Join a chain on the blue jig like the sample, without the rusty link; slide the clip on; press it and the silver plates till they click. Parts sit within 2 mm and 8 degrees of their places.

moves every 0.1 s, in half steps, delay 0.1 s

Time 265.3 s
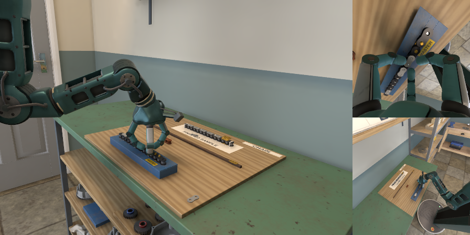C517 R483578413500600501423500436025t500479636i518510636m482510636e408537387

R534492456500520500500
R551498431500530500500
R564500410500536500500
R570500402500536500500
R570500402497532500500
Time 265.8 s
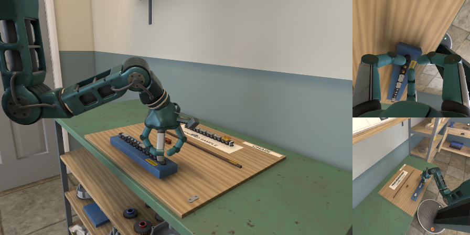C517 R496577396500600501410500456027t500478636i520511636m481511636e415538389

R570500405497528500500
R567502410498526499500
R554512423498520499500
R540524445498514499500
R522528471498508499500
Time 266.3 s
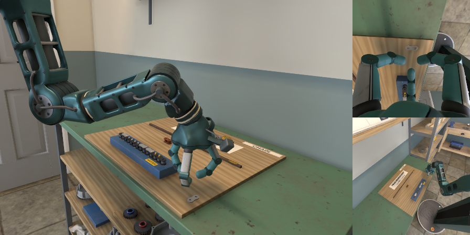C517 R513579373499600501402500479028t500478636i520511636m481511636e432536385

R507526490
R501516498
hold
hold
R499514502
